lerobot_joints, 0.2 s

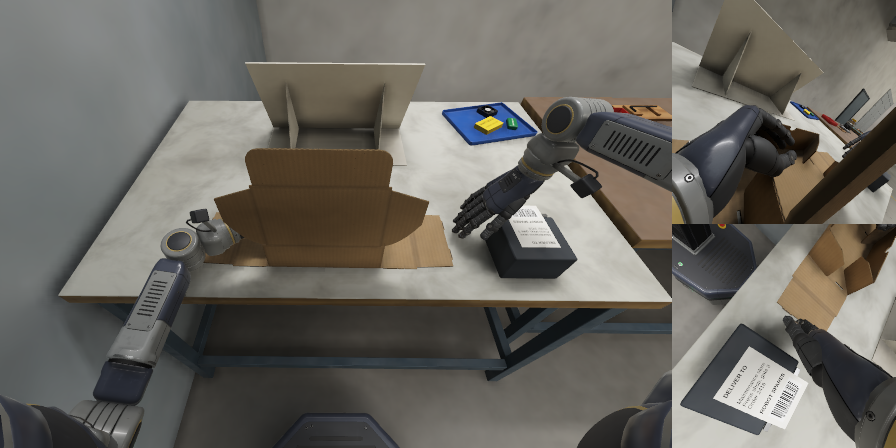R joints 52 100 -107 67 115 -76 -79, 513 -372 843, -1 -47 -88, 2 88 -47, 29, tips 56 104 74, 27 143 96, 5 153 102, -18 145 97, -40 122 85. L joints 57 28 -64 81 107 -49 -9, 543 84 850, 0 -97 -22, -98 5 -20, 8, tips 18 -33 124, 24 -54 125, 7 -57 125, -9 -40 65, -22 -40 58. Torso joints 469. Base. Head 0 50. Camera 109 -1 1326, 64 0 -77, 0 -100 0
{"right_j1.pos": 52.2, "right_j2.pos": 99.9, "right_j3.pos": -107.3, "right_j4.pos": 67.4, "right_j5.pos": 115.0, "right_j6.pos": -76.4, "right_j7.pos": -78.8, "right_grip.pos": 31, "right_thumb_x.pos": 55.9, "right_thumb_y.pos": 104.0, "right_thumb_z.pos": 74.1, "right_index_x.pos": 26.5, "right_index_y.pos": 143.4, "right_index_z.pos": 96.5, "right_middle_x.pos": 4.5, "right_middle_y.pos": 153.3, "right_middle_z.pos": 101.8, "right_ring_x.pos": -17.6, "right_ring_y.pos": 145.2, "right_ring_z.pos": 97.4, "right_little_x.pos": -40.0, "right_little_y.pos": 122.4, "right_little_z.pos": 85.3, "left_j1.pos": 57.1, "left_j2.pos": 28.2, "left_j3.pos": -63.8, "left_j4.pos": 81.1, "left_j5.pos": 107.4, "left_j6.pos": -48.7, "left_j7.pos": -9.2, "left_grip.pos": 8, "left_thumb_x.pos": 18.0, "left_thumb_y.pos": -32.6, "left_thumb_z.pos": 123.7, "left_index_x.pos": 24.1, "left_index_y.pos": -54.0, "left_index_z.pos": 125.3, "left_middle_x.pos": 6.7, "left_middle_y.pos": -56.8, "left_middle_z.pos": 125.4, "left_ring_x.pos": -9.5, "left_ring_y.pos": -40.4, "left_ring_z.pos": 64.6, "left_little_x.pos": -21.6, "left_little_y.pos": -39.7, "left_little_z.pos": 58.3, "t1.pos": 469.2, "forward.pos": 0.0, "left.pos": 0.0, "turn_left.pos": 0.0, "pan.pos": 0.1, "tilt.pos": 49.9}

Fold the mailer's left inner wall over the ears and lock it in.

{"right_j1.pos": 50.7, "right_j2.pos": 98.6, "right_j3.pos": -108.3, "right_j4.pos": 69.2, "right_j5.pos": 110.6, "right_j6.pos": -74.9, "right_j7.pos": -75.0, "right_grip.pos": 31, "right_thumb_x.pos": 56.0, "right_thumb_y.pos": 104.3, "right_thumb_z.pos": 74.3, "right_index_x.pos": 26.5, "right_index_y.pos": 143.6, "right_index_z.pos": 96.1, "right_middle_x.pos": 4.6, "right_middle_y.pos": 153.3, "right_middle_z.pos": 101.8, "right_ring_x.pos": -17.5, "right_ring_y.pos": 145.2, "right_ring_z.pos": 97.4, "right_little_x.pos": -40.0, "right_little_y.pos": 122.7, "right_little_z.pos": 84.8, "left_j1.pos": 56.9, "left_j2.pos": 27.3, "left_j3.pos": -63.5, "left_j4.pos": 79.9, "left_j5.pos": 108.3, "left_j6.pos": -49.2, "left_j7.pos": -10.5, "left_grip.pos": 10, "left_thumb_x.pos": 15.5, "left_thumb_y.pos": -30.8, "left_thumb_z.pos": 123.8, "left_index_x.pos": 24.1, "left_index_y.pos": -54.0, "left_index_z.pos": 125.3, "left_middle_x.pos": 5.9, "left_middle_y.pos": -55.4, "left_middle_z.pos": 125.0, "left_ring_x.pos": -9.5, "left_ring_y.pos": -40.6, "left_ring_z.pos": 65.0, "left_little_x.pos": -21.4, "left_little_y.pos": -39.7, "left_little_z.pos": 58.4, "t1.pos": 469.5, "forward.pos": -0.1, "left.pos": 0.0, "turn_left.pos": 0.0, "pan.pos": 0.1, "tilt.pos": 49.8}
